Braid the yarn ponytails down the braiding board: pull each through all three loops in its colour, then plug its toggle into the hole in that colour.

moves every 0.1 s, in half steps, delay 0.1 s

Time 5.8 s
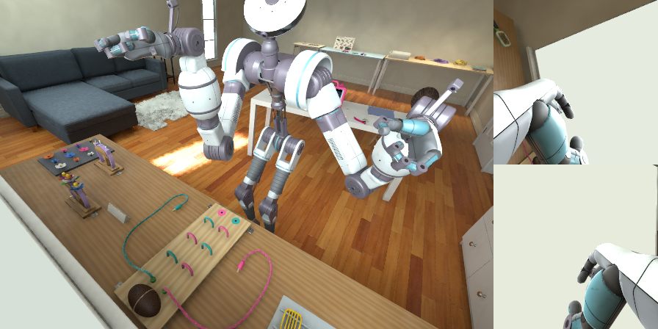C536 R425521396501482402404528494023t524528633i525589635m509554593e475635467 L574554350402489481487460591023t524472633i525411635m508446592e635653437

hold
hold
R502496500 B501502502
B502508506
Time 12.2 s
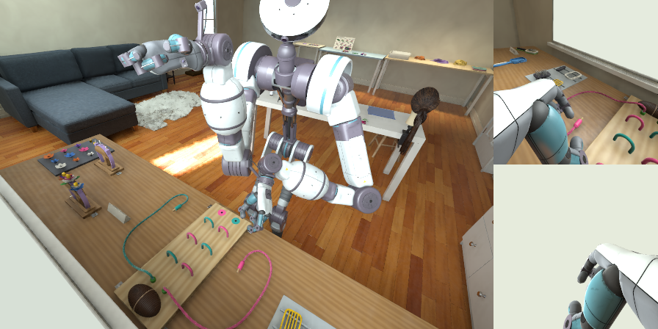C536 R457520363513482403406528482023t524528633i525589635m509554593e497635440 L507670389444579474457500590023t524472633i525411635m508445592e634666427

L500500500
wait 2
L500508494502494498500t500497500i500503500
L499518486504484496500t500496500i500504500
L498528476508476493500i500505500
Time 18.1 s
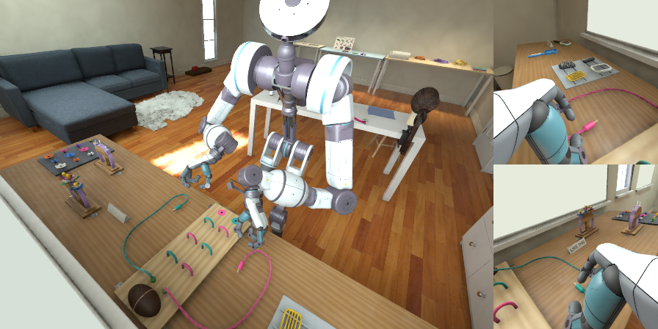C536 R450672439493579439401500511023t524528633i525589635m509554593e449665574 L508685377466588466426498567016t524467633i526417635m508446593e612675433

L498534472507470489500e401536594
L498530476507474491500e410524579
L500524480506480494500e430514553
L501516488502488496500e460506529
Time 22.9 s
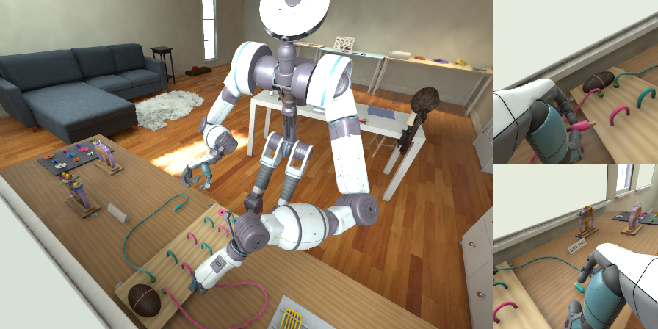C536 R450672439493579439401500511023t524528633i525589635m509554593e449665574 L476683338485598512572503569004t525461633i528429636m508444579e608649393

L444500476494562494500
L444500480494562494500
L447502486494562496500
L450506496492562497500
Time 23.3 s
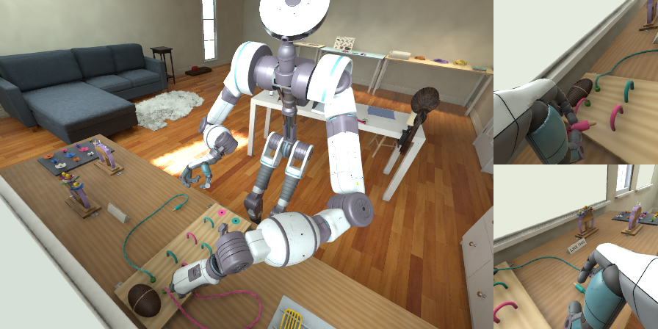C536 R450672439493579439401500511023t524528633i525589635m509554593e449665574 L465683333495599512596501529004t525461633i528429636m508444579e594640383

L455510509490562499500
L459512519490562501500
L464516529490562501500
L466516531490558501500
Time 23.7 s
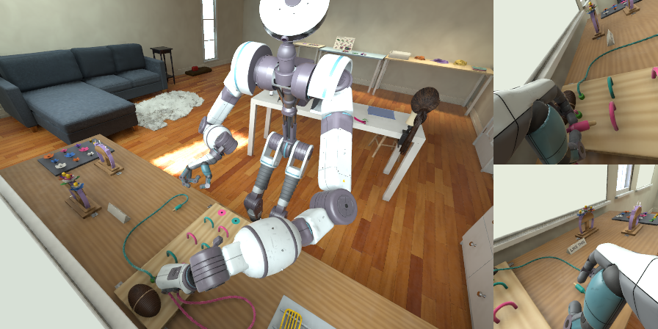C536 R450672439493579439401500511023t524528633i525589635m509554593e449665574 L455685335500600506599501483004t525461633i528429636m508444579e576634380

L472518528492548501500
L482522521494538500500
L491526513498524500500
L498532506500512500500
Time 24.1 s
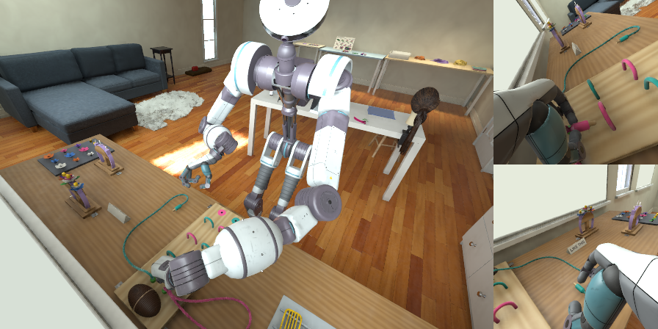C536 R450672439493579439401500511023t524528633i525589635m509554593e449665574 L449689340500600500586500449004t525461633i528429636m508444579e564631381

L500522504i500504498
Lt501496499i500503499m500500501
Lt501497499i500502499m500501502
L502500500m500501503
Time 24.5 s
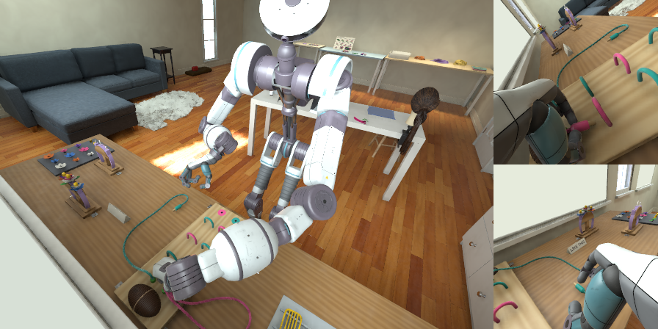C536 R450672439493579439401500511023t524528633i525589635m509554593e449665574 L449694341500600500583500444004t525461633i527429636m508444579e561632382

Lm500501503
Lm500500503
hold
L503504508
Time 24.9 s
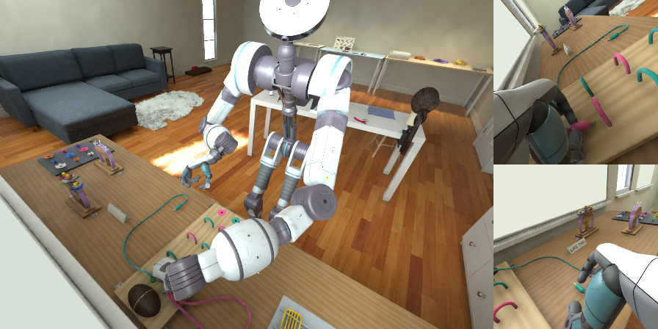C536 R450672439493579439401500511023t524528633i525589635m509554593e449665574 L449694341500600500583500444004t525461633i527429636m508445582e562632382

L506512522500502500500
L510516531
L515512533
L519506533
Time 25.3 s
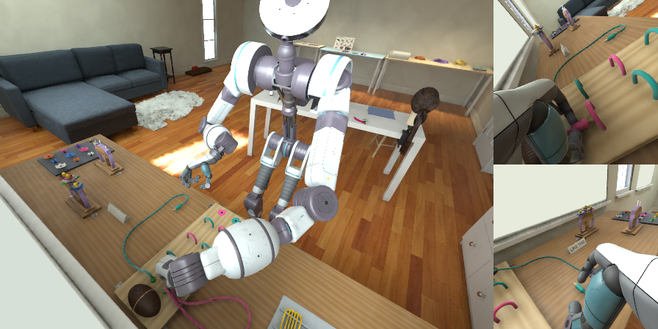C536 R450672439493579439401500511023t524528633i525589635m509554593e449665574 L450696345501600500583499444004t525461633i527429636m508445583e564634383

L518504531
L516504521t500499500i500501500
L507506510t500500501i500500501
Lt500501500i500499500
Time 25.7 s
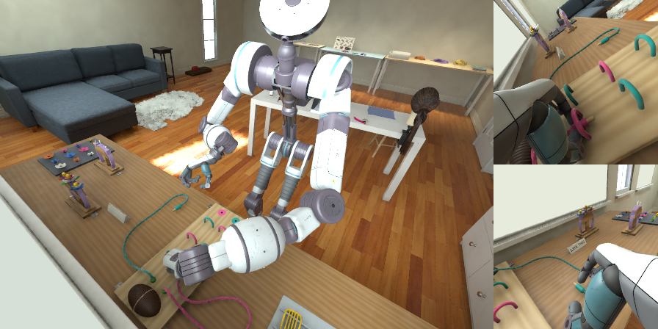C536 R450672439493579439401500511023t524528633i525589635m509554593e449664574 L454696351500600499583499444004t525461633i527429636m508445583e571638384

Lt500501500
L500498500t500501500i500498500
L500484500t500501500
L500466498t500505500i499494500
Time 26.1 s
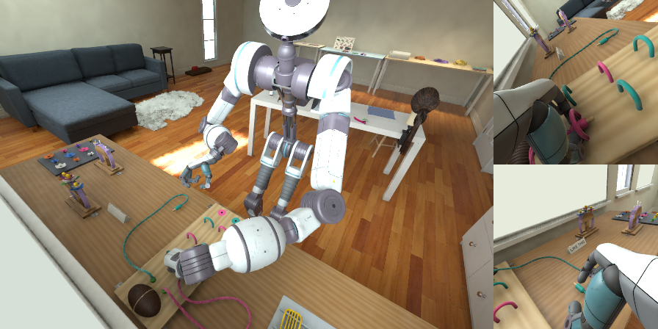C536 R450672439493579439401500511023t524528633i525589635m509554593e449665574 L454696351500600500582499443006t525462633i527427636m508445583e571638384

L500448498498500502500t500507500i498488499m500501505e513482483
L500446500494500504500t500505500i499491499m500501507
L502458504492500507500t499501500m500500507
L502476504492500507500t499498500m500500505
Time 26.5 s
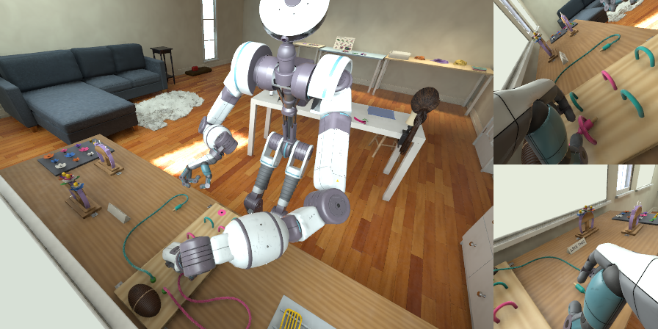C536 R450672439493579439401500511023t524528633i525589635m509554593e449665574 L454687351499600497583499444016t525468633i526417635m508446587e574635382

L502490502i500501500
hold
hold
hold
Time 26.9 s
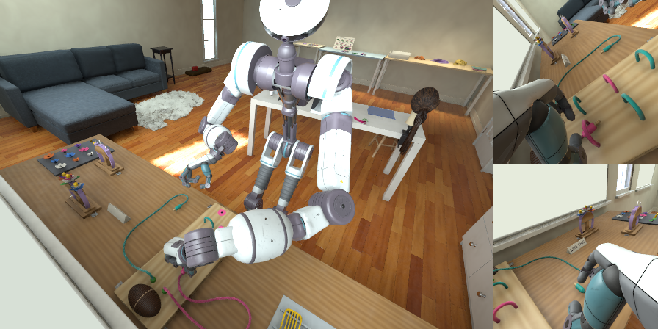C536 R450672439493579439401500511023t524528633i525589635m509554593e449665574 L454684352496600494583500444015t524467633i526417635m508446592e577636381

L503500510492500505500t500498500i500502500m500500501
L505498520485500511500t500499500i500501500m500499500
L508500527477498516500t500497499i500504499m500500498
L510500529473498518500t500499500i500501500m500499500
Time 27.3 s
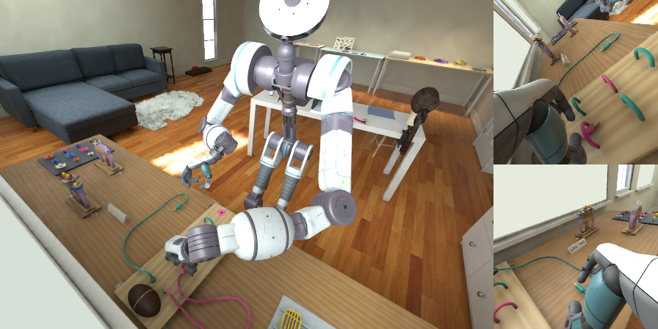C536 R450672439493579439401500511023t524528633i525589635m509554593e449665574 L454684353493599489583500444013t524465633i526419635m508446593e581637382

L510508527473496518500t500499500i500502500m500500501
L508514521473494518500t501496499i501504499m500500498
L507522516475490518500t500501500i500500501m500500501
L507524514475490516500t500500501
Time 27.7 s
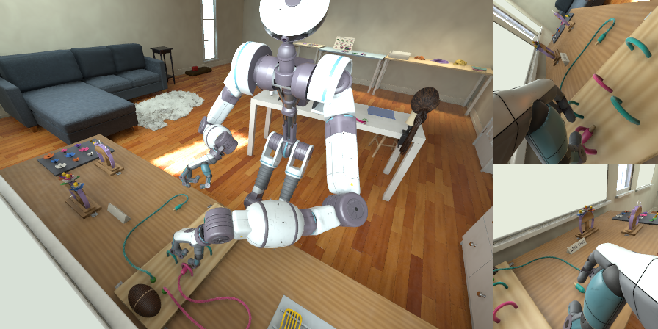C536 R450672439493579439401500511023t524528633i525589635m509554593e449665574 L456685358481593469585499447010t524463633i526421635m508445592e594643386

L505526508479490514500
L502528506485494511500i500499500
L500530502
L498528498496498502500t500498500i500502500
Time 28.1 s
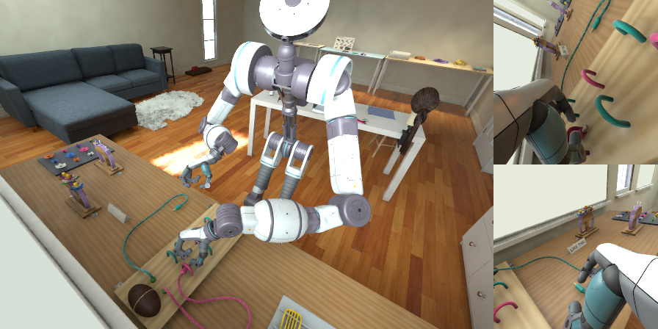C536 R450672439493579439401500511023t524528633i525589635m509554593e449665574 L457690359475585454588500453011t524464634i526420636m508445593e601649392

L498528496t500495500i501505500
L498526498
L500512498i501505500
L500510498t500502500i500505500
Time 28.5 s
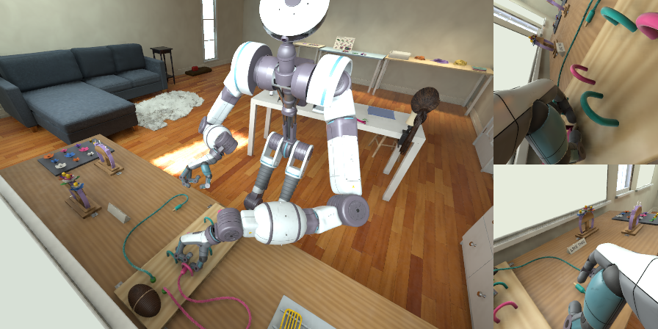C536 R450672439493579439401500511023t524528633i525589635m509554593e449665574 L456695358474584452588500453005t525460634i527424635m509446593e601651394

Lt500503499i500505500
Li500505500
L500508498i501505500
hold
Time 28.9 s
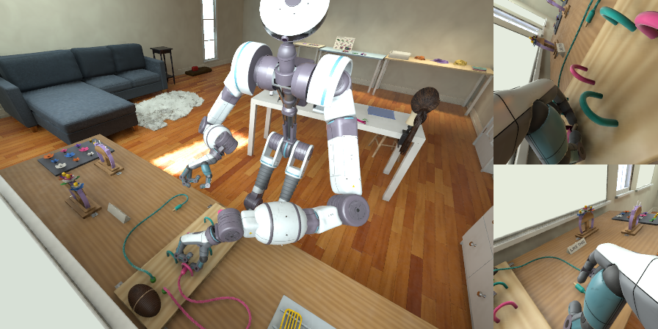C536 R450672439493579439401500511023t524528633i525589635m509554593e449665574 L456695359474584452588501453005t524462633i527428635m509446592e601651394

Li501504500
Lt500498500i500499500
Lt500494499i500502499m500500499
L502508498502502496500t500491498i500505498m500500496
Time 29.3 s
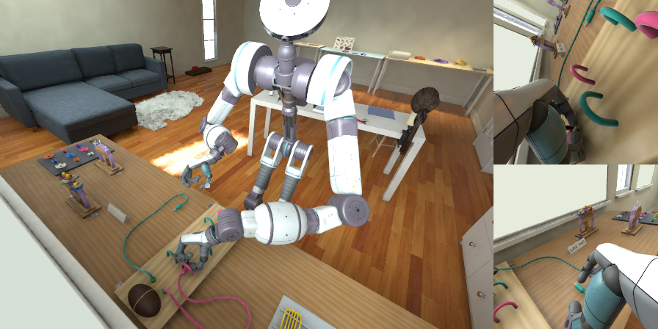C536 R450672439493579439401500511023t524528633i525589635m509554593e449665574 L456695359474584452588501453003t524462633i528432635m509446592e601652394

L506502502507506491500t501491497i501507497
L512498505515510489500m500500496
L517492511523512486500t501491497i501506498m500500496
L521488514527512482500i501506498m500500496
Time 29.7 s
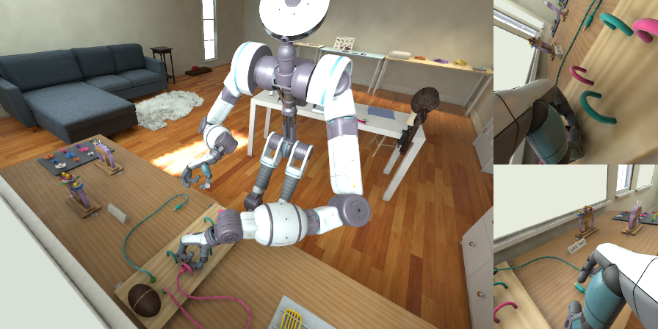C536 R450672439493579439401500511023t524528633i525589635m509554593e449665574 L457696359476587458586500450000t525457632i528434634m509446588e601649392

L521490518531510480500m500500496
L524496520532504478500t501493497i502507497m500500496
L522500522532500478500m500500496
L522500520530500478500
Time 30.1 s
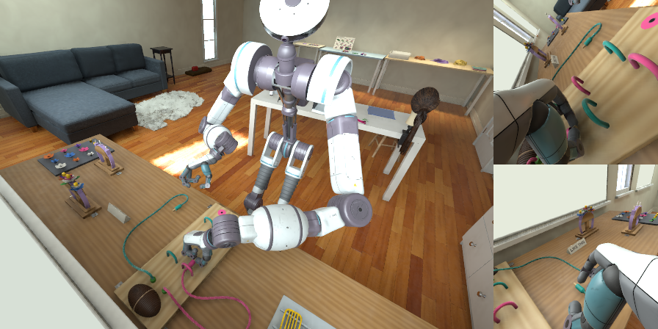C536 R450672439493579439401500511023t524528633i525589635m509554593e449665574 L463694364486597479583500444000t524456633i528434635m509446583e597644387

L520504521529500482500i500507497m500499497
L515510519523500484500t501495498i500505497
L509510511513500491500t500498499i500502499m500500501
L502504504t500501501i501499500
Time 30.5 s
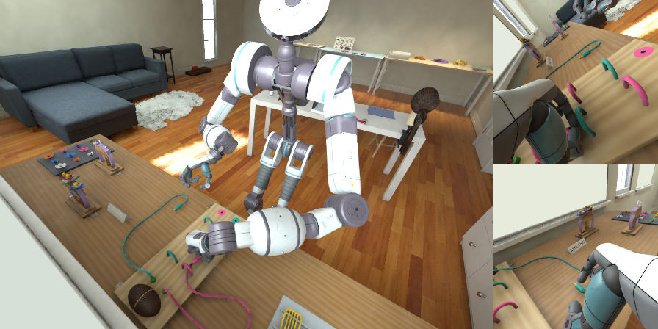C536 R450672439493579439401500511023t524528633i525589635m509554593e449665574 L467696369499600498583500444000t524456632i528435635m509445579e593643386

L500504500t500502501
L500500498t500502500i500498500
L498486496t500502500
L493476492t500504500i500496500
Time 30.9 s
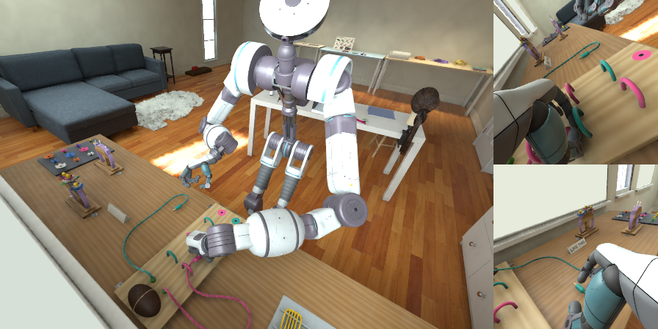C536 R450672439493579439401500511023t524528633i525589635m509554593e449665574 L468696370500600500583500444000t524457633i529434635m509446581e593643386

L487478481t500507500i499491500m500501503
L480488471t500509500i498487500m500500507
L475496466t500509502i497488500m500500508
L477500466t500504500m500499507
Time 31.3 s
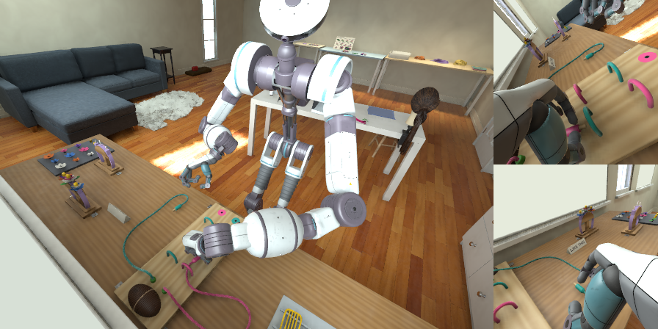C536 R450672439493579439401500511023t524528633i525589635m509554593e449665574 L465692366500600500583500444008t524464633i528425635m509446584e589641384

L486502479t500501500m500500505
Lt500498499
hold
hold
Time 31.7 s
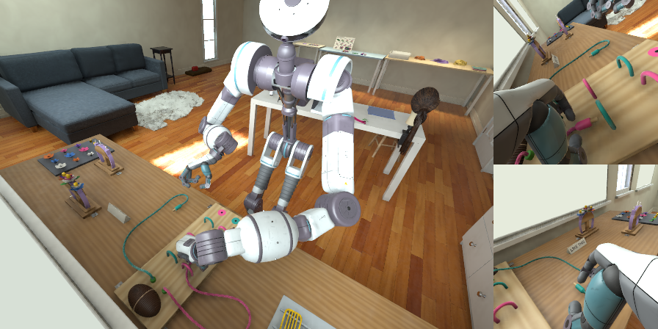C536 R450672439493579439401500511023t524528633i525589635m509554593e449665574 L462692362500600501583500444015t524467633i526417635m509446592e585640384

L498504504498508500500
L496510506498516500500
L494514506500518498500
L496516506500514498500t500499500i500502500m500500501
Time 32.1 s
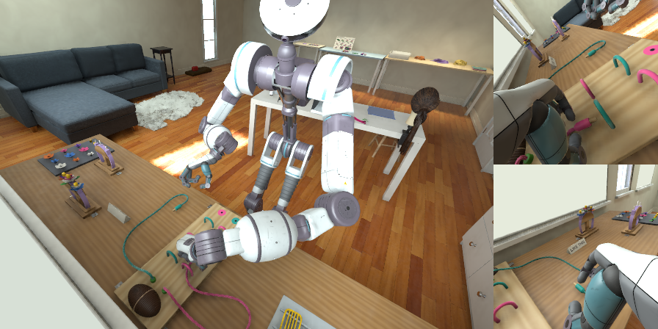C536 R450672439493579439401500511023t524528633i525589635m509554593e449665574 L462693362500600500580500440014t524466633i526417635m509446592e583640384

L496518504500508500500t500496500i500505500
L500520500e498500500
Lt500496500i500505500
Li500504500
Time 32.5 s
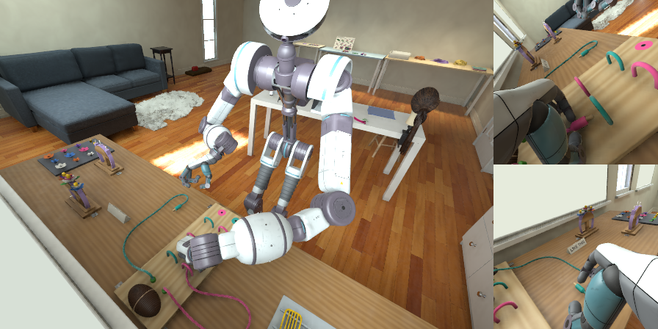C536 R450672439493579439401500511023t524528633i525589635m509554593e449665574 L461697363500600500575500434010t524464633i526421635m509446593e580640384

Li500504500
L502504500t500498500i500504501
Lt500497500i500504501
Lt500496500i500499501
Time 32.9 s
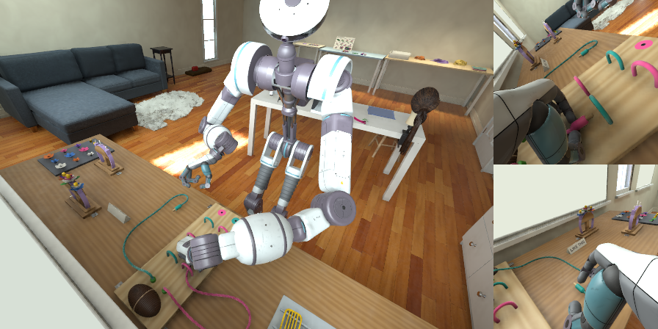C536 R450672439493579439401500511023t524528633i525589635m509554593e449665574 L461697363500600500575500434005t524461633i527426634m509446593e581640384

Lt500499499i500500499m500500499
Lt501498498i501502498m500500497
L498498502500492500500t501497498i501505498m500501496
L494490506500482500500m500500496
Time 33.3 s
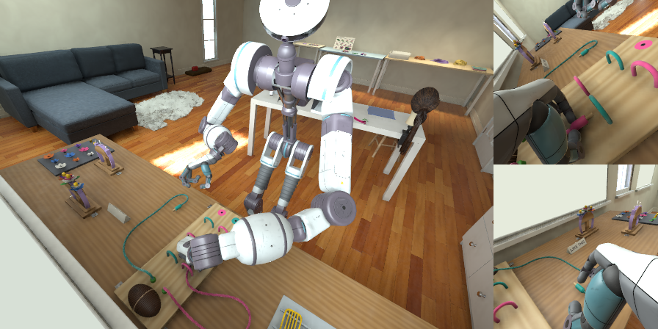C536 R450672439493579439401500511023t524528633i525589635m509554593e449665574 L461697363500600500575500434003t524460633i527426634m509446592e581640384

L483486515500482500500i500503500m500500496
L472488526500488500500t500499500m500500496
L455494538i500500501m500500496
L445500540500498500500t500501502i500499502m500499506
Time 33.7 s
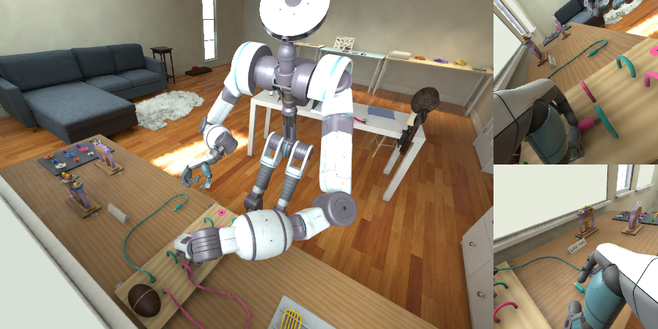C536 R450672439493579439401500511023t524528633i525589635m509554593e449665574 L458695366500600500582500443000t525457632i527430634m509446587e581641385

L451502538i500502502
L468502530i500503501
L488506527i500505500
L504508526i501505499
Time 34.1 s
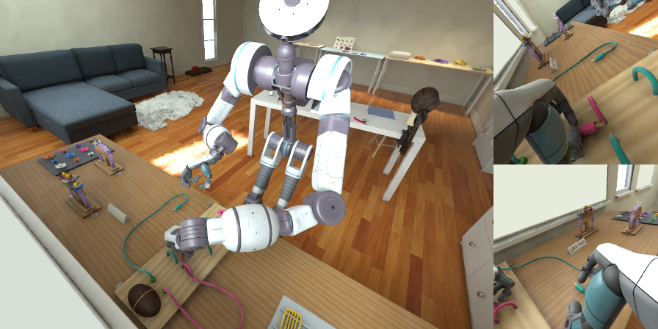C536 R450672439493579439401500511023t524528633i525589635m509554593e449665574 L448695374501600500583499444000t525458633i527431636m509445592e574642387

L507506516i501505499
Lt500499500i500501500
Lt502497499i500501499m500500499
L500500500t502494498i501503498m500500496
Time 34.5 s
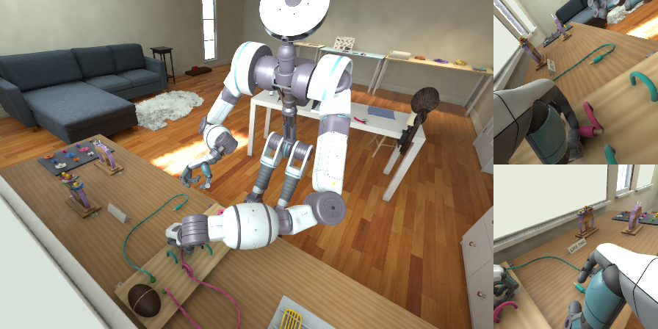C536 R450672439493579439401500511023t524528633i525589635m509554593e449665574 L448696377501600500583499444000t523458633i528436635m509445593e575643388

Lt502493498i501504498
Lm500500496
Lt501495499i500504498m500500496
Lt501495499m500500496
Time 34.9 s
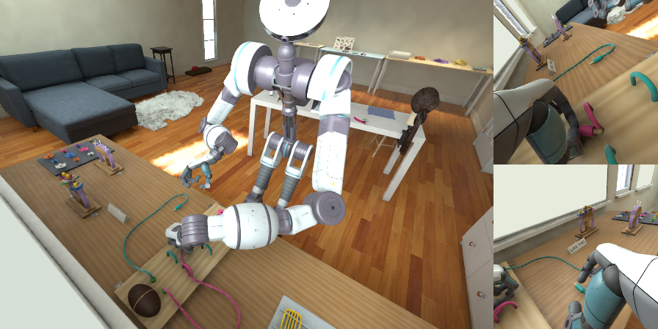C536 R450672439493579439401500511023t524528633i525589635m509554593e449665574 L448695377501600500583500444000t523454632i529437634m509445589e575643388

Li501505498m500500496
Li501504498
Lt501499499i500498499m500500501
Lt501507501i498487501m500501506
